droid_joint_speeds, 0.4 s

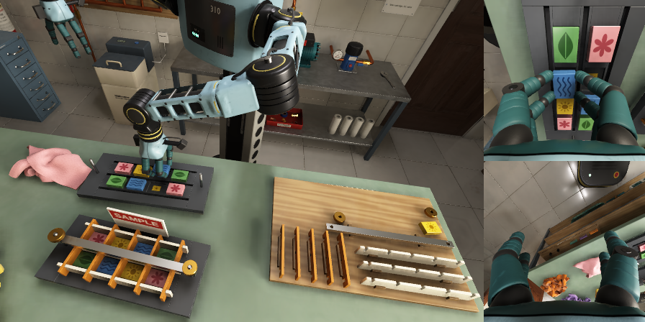R joints 130 84 -114 118 -79 101 125, 383 -361 1096, 0 0 -100, 0 100 0, 112, tips 19 -66 131, 19 66 131, -19 66 131, -19 -66 131. L joints 94 31 -113 99 -89 70 98, 456 105 908, -1 0 -100, 86 51 -1, 29, tips 18 22 130, 19 -23 131, -19 -22 131, -19 23 131. Torso joints 739. Base. Camera 715 554 1500, -56 -36 -75, -61 79 7

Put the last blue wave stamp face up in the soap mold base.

[0.00, 0.00, 0.00, 0.01, 0.00, 0.00, 0.00, 0.00, 0.000, 0.000, 0.000, 0.000, 0.000, 0.000, 0.000, 0.000, 0.000, 0.000, 0.000, 0.000, -0.08, -0.07, 0.01, -0.18, 0.10, 0.04, -0.15, 0.88, 0.000, 0.000, 0.000, 0.000, 0.000, 0.000, 0.000, 0.000, 0.000, 0.000, 0.000, 0.000, 0.000, 0.000, 0.000, 0.000]
